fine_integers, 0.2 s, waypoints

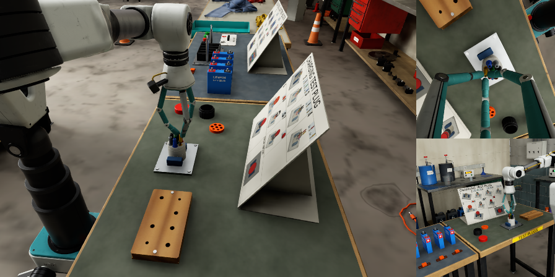R 492 -25 102, 0 0 -100, -48 88 0, 7, tips 0 -10 198, 9 5 199, -8 4 199. Base. Camera 626 -654 545, -7 80 -59, 100 9 0
49217,-2475,10241,-7802,30430,54,688,0,-1048,19819,888,545,19863,-776,374,19853,0,0,0

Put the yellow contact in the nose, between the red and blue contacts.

51027,1075,10420,-7797,30427,54,2972,0,-2359,19916,2086,1186,19896,-1948,1144,19959,-3,-10,0
